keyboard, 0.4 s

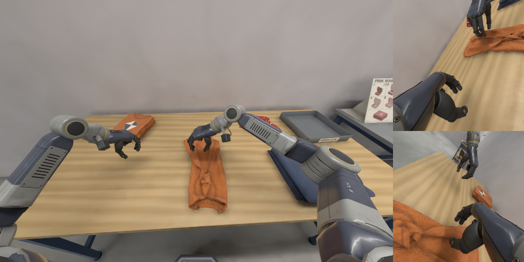R 12 462 418, -8 100 2, -99 -9 14, 39, tips 15 20 124, 24 74 125, 6 74 125, -10 40 66, -22 40 59. L -288 443 380, 0 100 0, -58 0 -82, 39, tips 15 -20 125, 23 -74 125, 6 -74 125, -10 -40 66, -22 -39 60. Base. Head 0 40. Camera 1386, 0 65 76, 100 0 0

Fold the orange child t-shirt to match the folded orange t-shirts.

R> a20 f9 w32 k1 e4 l1 x1
